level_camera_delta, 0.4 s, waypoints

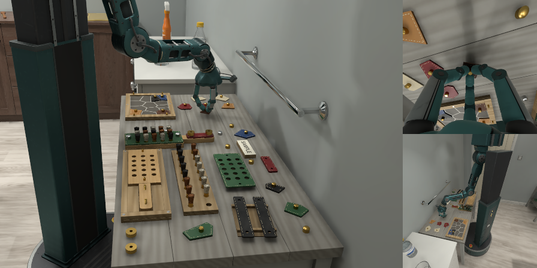R 46 540 1370, 0 100 0, -60 0 -80, 7, tips 0 -10 152, 11 6 152, -11 7 152. Base. Camera 576, 2 43 90, 100 -5 0

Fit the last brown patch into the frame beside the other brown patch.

R467450505500450501493t500505498i493496496m508496496 B500500500
